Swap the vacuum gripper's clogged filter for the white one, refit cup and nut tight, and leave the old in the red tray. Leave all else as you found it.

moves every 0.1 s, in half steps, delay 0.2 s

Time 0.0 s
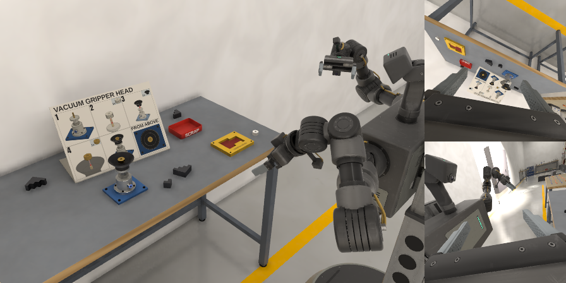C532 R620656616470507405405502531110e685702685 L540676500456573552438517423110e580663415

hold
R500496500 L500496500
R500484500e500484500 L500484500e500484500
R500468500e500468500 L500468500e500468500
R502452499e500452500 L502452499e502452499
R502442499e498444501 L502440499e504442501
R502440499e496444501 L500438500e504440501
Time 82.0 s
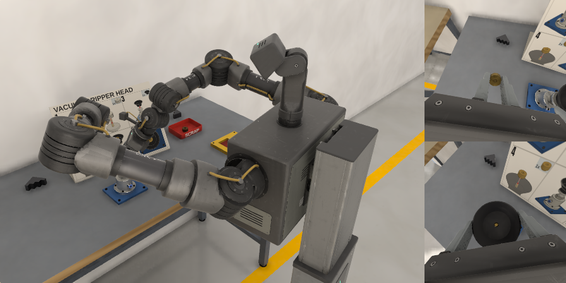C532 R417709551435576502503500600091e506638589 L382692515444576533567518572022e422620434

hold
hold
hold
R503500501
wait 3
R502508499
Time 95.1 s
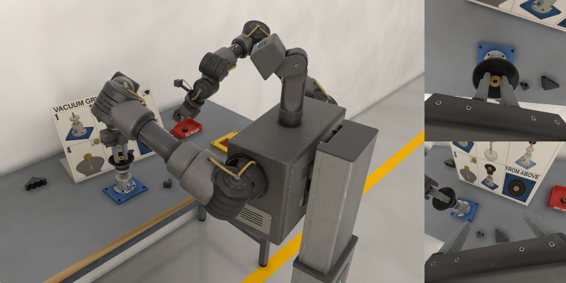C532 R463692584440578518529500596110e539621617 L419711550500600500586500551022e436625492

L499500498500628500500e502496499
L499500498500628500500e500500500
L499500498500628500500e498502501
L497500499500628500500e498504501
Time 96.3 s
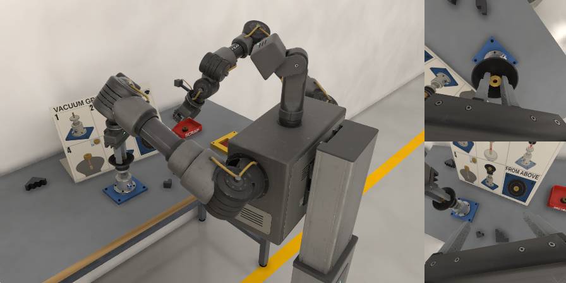C532 R463692584440578518529500596110e539621617 L420711550501600500461500408022e438622492

L498500501500630500500e502498499
L498500501500630500500e500500500
L498500501500630500500e497504499
L499500503500628500500
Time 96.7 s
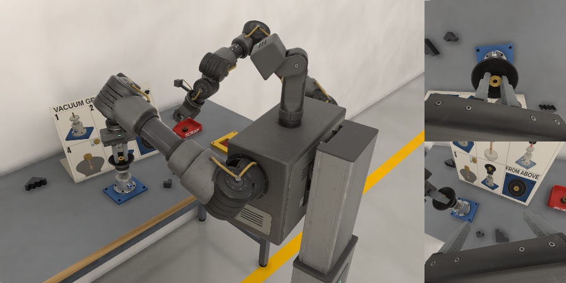C532 R463692583440578518529500596110e539621617 L420711550500600500406500467022e438622492

L499500503500630500500e502498499
L501500502500628500500e499500498
L501500502500630500500
L501500502500624500500
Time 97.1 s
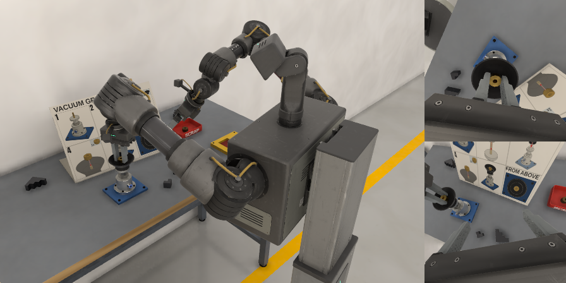C532 R463692583440578518529500596110e539621617 L419711550500600500412500548022e438621493

L500500500500596500500
L500500500500558500514
L500500500500528500509
hold
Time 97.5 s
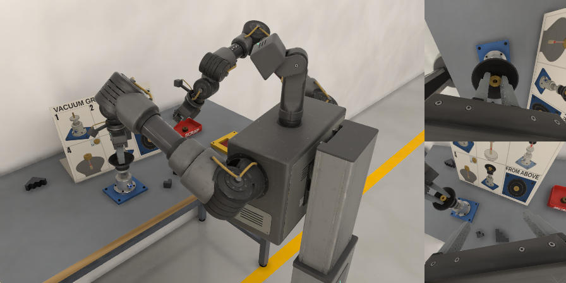C532 R463692583440578518529500596110e539621617 L419711550500600500471500596022e440619493

hold
L502498499500492500504
L502498499500452500500
L500500500500410500500
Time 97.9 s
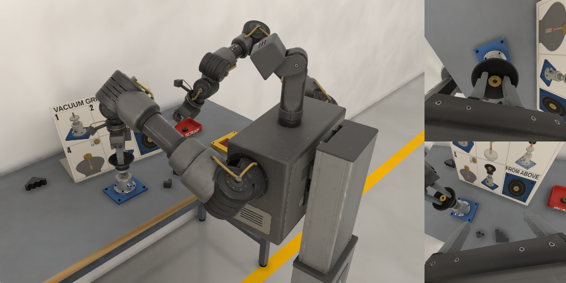C532 R463692584440578518529500596110e539621617 L419711550500600500483500599031e440619493

L500500500500380500500
L500500500500374500500
L500500500500370500500
L500500500500370500500
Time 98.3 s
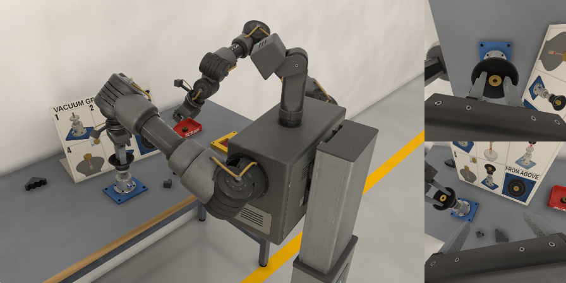C532 R463692584440578518529500596110e539621617 L420711550500600500440500580035e438621492

L500500500500372500500e491518497
L500500500500372500500
L499500498500372500500e497504499
L500500500500372500500e501496497
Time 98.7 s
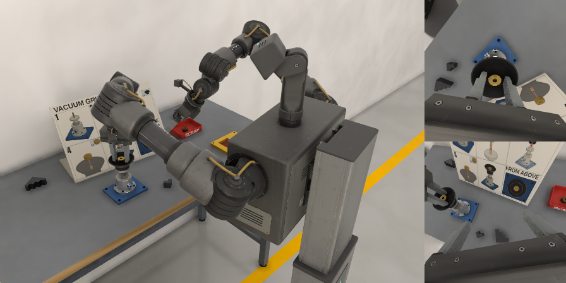C532 R463692584440578518529500596110e539621617 L419711550500600500400500508035e436626492

L500498500500370500500e504492499
L503500501500372500500e500500500
L502500499500370500500e498502501
L499500498500370500500e498502501
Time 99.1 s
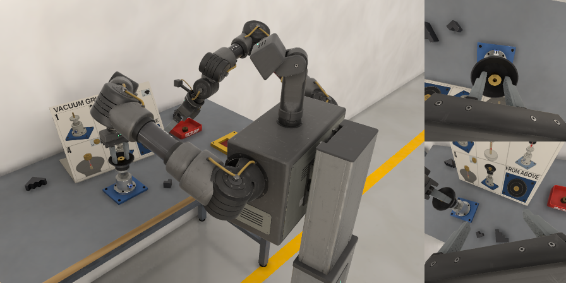C532 R463692584440578518529500596110e539621617 L419711550500600500427500432035e435626492

L499500498500372500500e498504501
L500500500500374500500e500500500
L500500500500372500500e503496501
L500500500500370500500
